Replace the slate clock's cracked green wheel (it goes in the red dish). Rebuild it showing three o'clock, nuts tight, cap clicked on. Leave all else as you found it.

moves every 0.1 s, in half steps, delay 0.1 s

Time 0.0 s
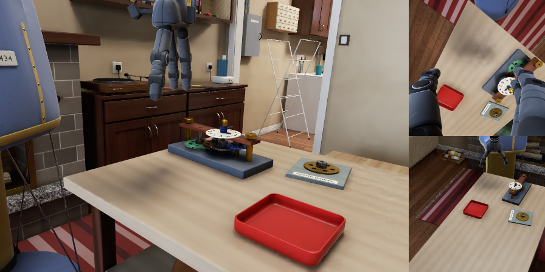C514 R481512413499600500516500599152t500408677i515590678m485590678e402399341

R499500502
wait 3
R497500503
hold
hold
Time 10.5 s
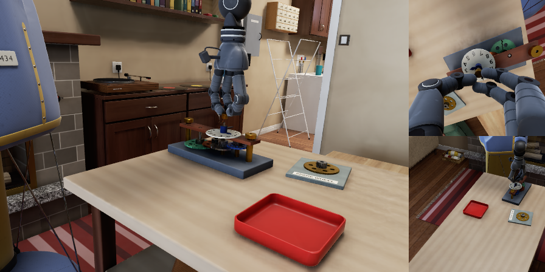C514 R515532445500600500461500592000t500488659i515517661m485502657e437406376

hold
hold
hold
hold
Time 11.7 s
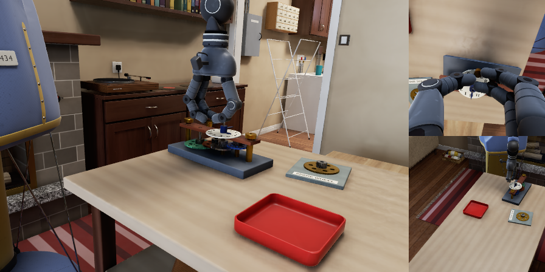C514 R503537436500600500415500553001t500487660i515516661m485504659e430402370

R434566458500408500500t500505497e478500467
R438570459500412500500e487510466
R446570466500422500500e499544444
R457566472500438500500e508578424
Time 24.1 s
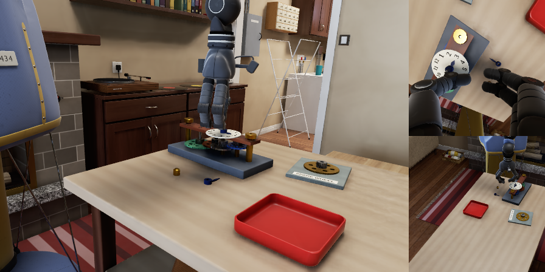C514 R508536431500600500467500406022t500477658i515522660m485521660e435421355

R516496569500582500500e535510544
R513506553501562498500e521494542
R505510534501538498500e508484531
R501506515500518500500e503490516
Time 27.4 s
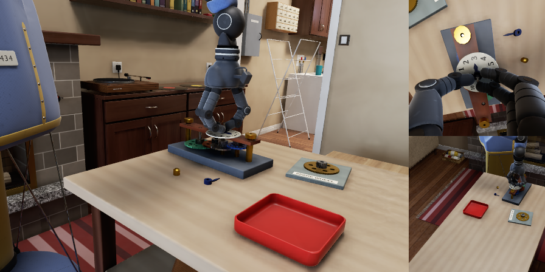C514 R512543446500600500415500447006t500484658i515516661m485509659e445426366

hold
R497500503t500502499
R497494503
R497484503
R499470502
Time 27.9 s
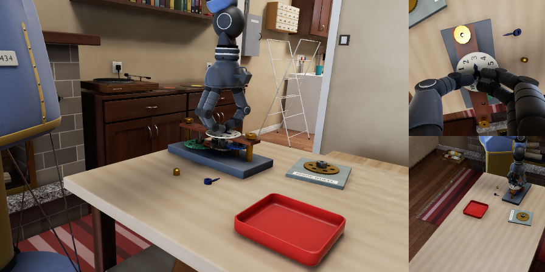C514 R512542446500600500415500447006t500484658i515516661m485510659e444426366

R497460501
R495458502e485472501
R492464499m500499500e484474498
R473484493t500502499e483486483
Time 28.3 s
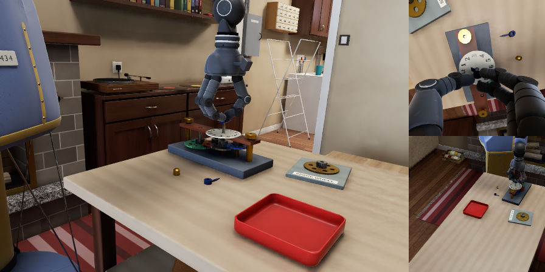C514 R512534446500600500415500447004t500485658i515513659m485510659e442421367

R450508484500500500500t500502499i500498500m500498499e479500465
R431528478t500504501i500497501m500497501e475510451
R420542474e473518444
R416548474t500503502i500496501e475524444
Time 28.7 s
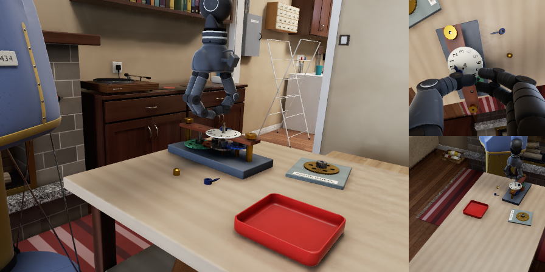C514 R502535442500600500415500447000t500488657i515511659m485508659e437420359

R418554475t500499500i500499500e476526447
R431552480t500502499i500498499m500498499
R464530489t500504497i500497498m500496498
Rt500504498m500497498
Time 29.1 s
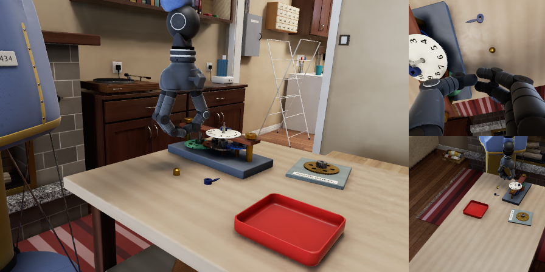C514 R485546437501600500415501447000t500490658i515508660m485506660e432426348

hold
R497500501500500500500t500501500i500500501m500500499
R497494501t500496501i500504501m500504501
R501484503502502501500t500489502i500511501m500512501
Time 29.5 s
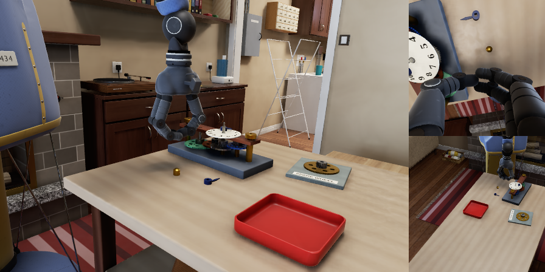C514 R484547436500600500415500447000t500492657i515506659m485505659e432427347

R510474508503504503500t500485503i500515501m500516501
R521468514508506507500t500488501
R539462527518514515500m500508500
R559460536526522522500t500498499i500503500
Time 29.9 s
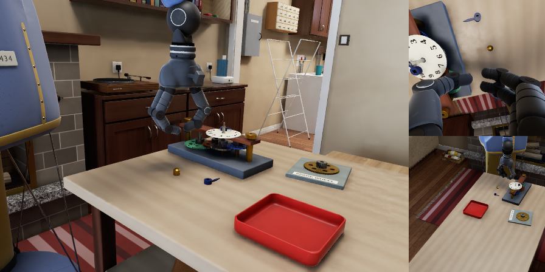C514 R485542437499600503414500449015t500480660i515518660m485517660e431426347

R574466541530526528500
R579476545532528530500e536544517
R578488545531528532500e543550524
R568496541528524529500
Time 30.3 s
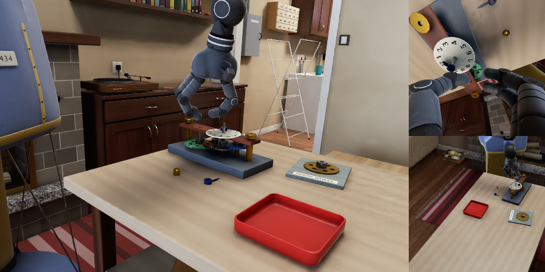C514 R502534447481594527406490466024t500476659i515522660m485523660e437433350

R547508529520516522500
R526516518511510512500
R511512510505506504500
R501502504502502501500
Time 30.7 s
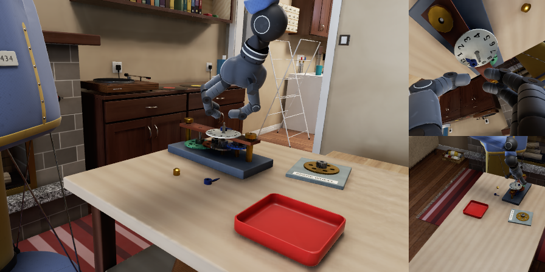C514 R513534453469584544405478476024t500476659i515522660m485523660e445443354

R497500501
hold
hold
hold
R499512502
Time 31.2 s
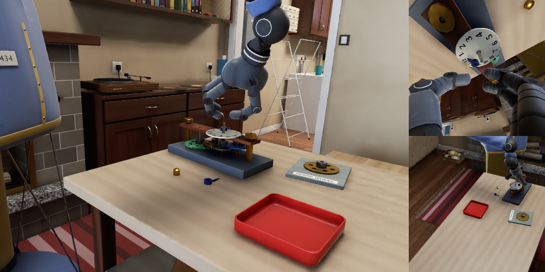C514 R513535454469584545405478477024t500476659i515522660m485523660e445444354

R500524500500498500500
R498530499
R497528501
R497522503
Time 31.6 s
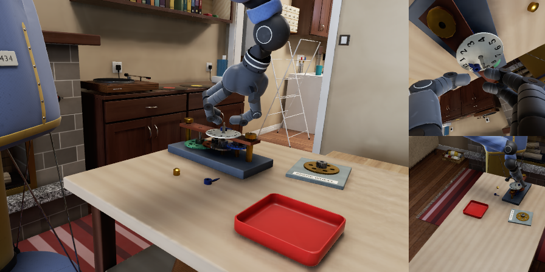C514 R513539453469584545406478476024t500476659i515523660m485523660e446446354

R499516504
R499508502
hold
Rt500499501
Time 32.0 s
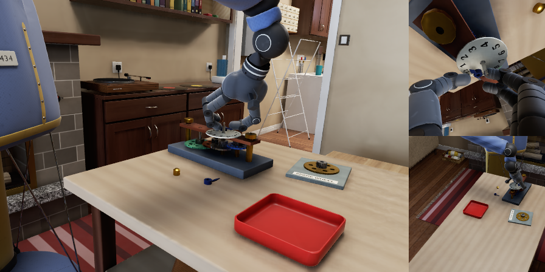C514 R513542454469584545405478476023t500477658i515523660m485523660e447448354

hold
R497504501t500504501i500496500m500496500
R496506501i500495500m500495500
Rt500504500i500495500m500495500
Rt500503500i500495500m500495500
Rt500503500i500495500m500495500
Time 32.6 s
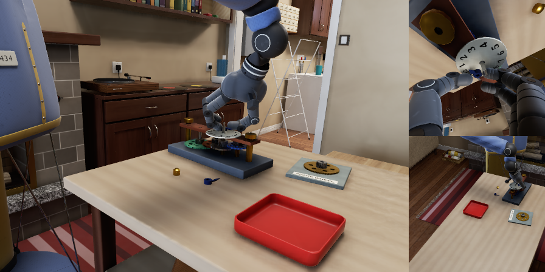C514 R513542453469584545405478476016t500481659i515520660m485518660e446448354

Rt500503500i500495500m500495500
Rt500503500i500495500m500495500
Rt500503500i500495500m500495500
R499508502t500504500m500495500
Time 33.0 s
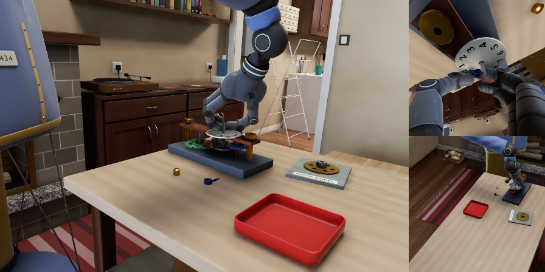C514 R513542453469584545405478476009t500484659i515518660m485513660e447448354

Rt500500499i500499500m500500499
Rt500501498i500498499m500500499
hold
R497504501i500497500m500499500
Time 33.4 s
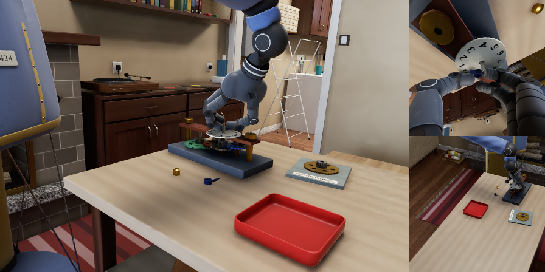C514 R513542453469584544405477476007t500485658i515518659m485510659e447448354

R497502501
R497500501
hold
R499498502
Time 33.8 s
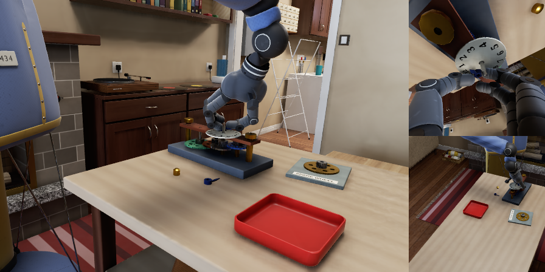C514 R513542453469584545405478476006t500485658i515518660m485509659e446448354

R499494502
R497490503
R497490503t500501500
R499494502
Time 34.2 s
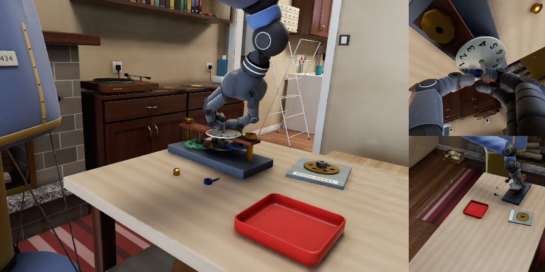C514 R513541453469584545405478476006t500485658i515518660m485509659e446447354

R499498502
hold
hold
R497492501
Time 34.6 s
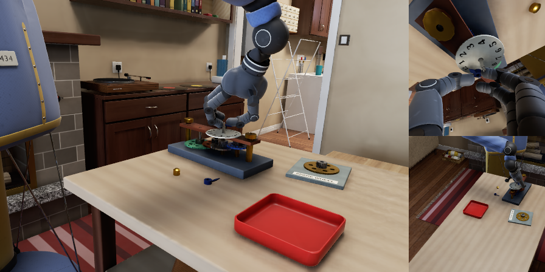C514 R513540453469584545405478476006t500484659i515517660m485509659e446447354

R497482501
R497470503
R495464502499500497500
R485470495489496490500
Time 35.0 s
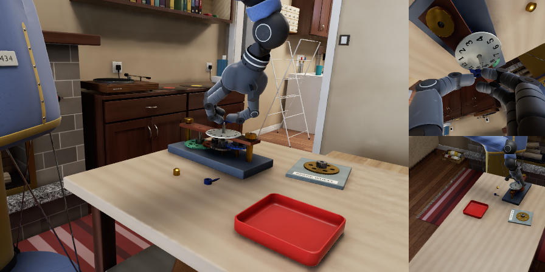C514 R513536453469584545405478476006t500484659i515517660m485509659e445445354

R472484488478492484500
R464498487473490480500
R462508487471490479500e483448511
R463514485471490481500e485450514
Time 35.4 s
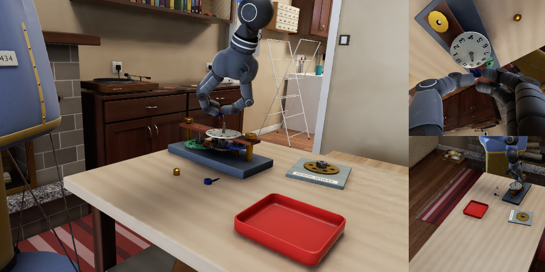C514 R508532451477592532405485474006t500484659i515517660m485509659e441435354

R465514485471490481500e489452519
R465516485471490481500t500502499i500497498e490456522
R462518487471490481500e493456527
R462518487471490481500e492444540
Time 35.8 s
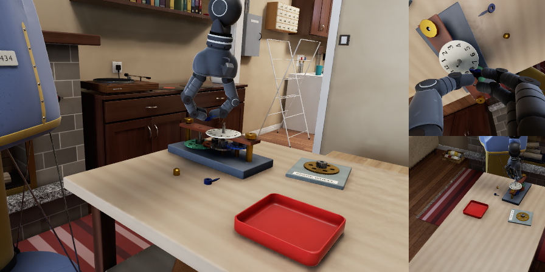C514 R502535447488599512405493470006t500484659i515517660m485509659e439425357

R462520487470490483500e493432557
R462522487469490485500i500497499e498444561
R465522485467490484500
R465524485467490484500
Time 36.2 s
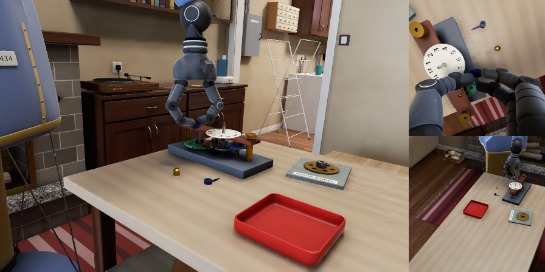C514 R493540442504599487407498463006t500484659i515517660m485509659e437413368

R464526487469490485500e510456580
R462526487469490485500e506446602
R462526487467490486500e512460608
R462528487467490486500e515470620
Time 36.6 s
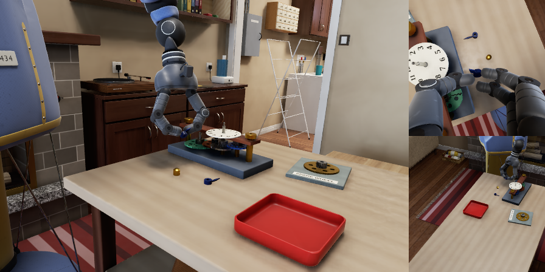C514 R486545437517592465410500456006t500484659i515517660m485509659e440404386

R463532485467492486500e513474636
R463532485466492488500e519492638
R463532485466492488500e530518632
R465538485468494489500e535540627
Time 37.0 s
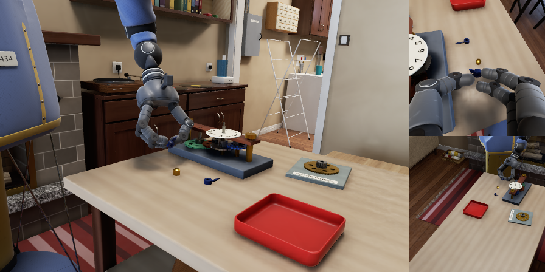C514 R478551433529578445414497450006t500484659i515517660m485509659e444400415

R469544487469494491500e537556623
R479538493480496495500e521540590
R491526501e504512548
Re497498516
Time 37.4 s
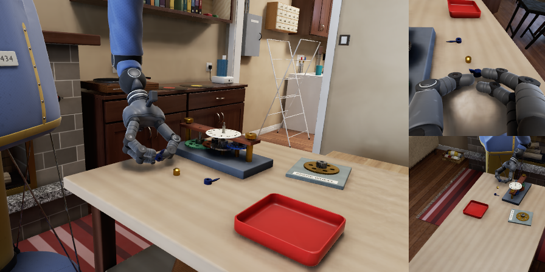C514 R472559429537563432416492447006t500484659i515517660m485509659e451410441

R497504501
hold
hold
Ri500498499
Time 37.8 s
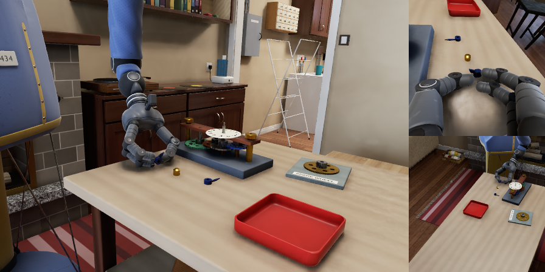C514 R472560429537563432416492447006t500484659i515517660m485509659e451411444

Rt500501500i500499500
Rt500499500i500501500m500501500
Rt500497500i500502500m500502500
Rt500496500i500504500m500504500
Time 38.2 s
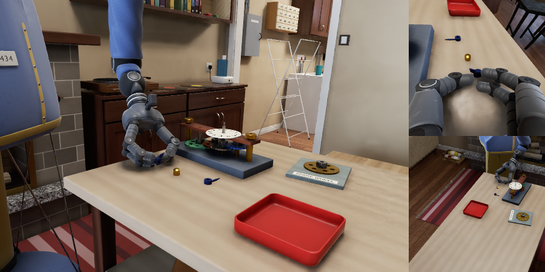C514 R472560429537563432416492447007t500484659i515517660m485509659e451411443

Rt500495500i500505500m500505500
Rt500489500i500512500m500519501
Ri500508500m500521501
Ri500504500m500520501
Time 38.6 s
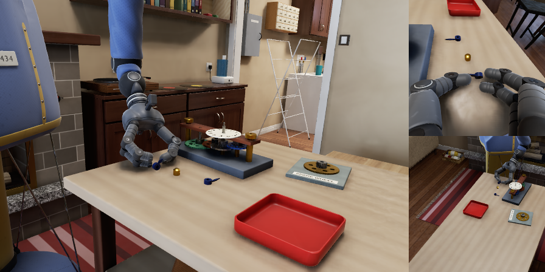C514 R472561429537563432416492447026t500475659i515526660m485520659e451411443

Rm500510501
Rm500499501
Rm500495500
Rm500494500
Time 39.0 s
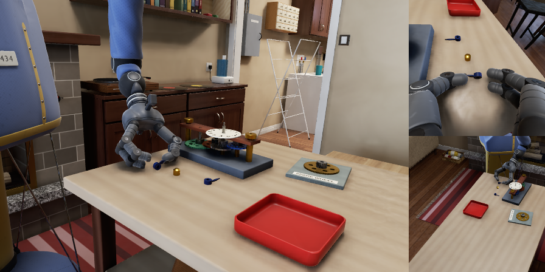C514 R472561429537563432416492447037t500471659i515528660m485532660e451411443

Rm500495500
hold
Rm500497500
hold
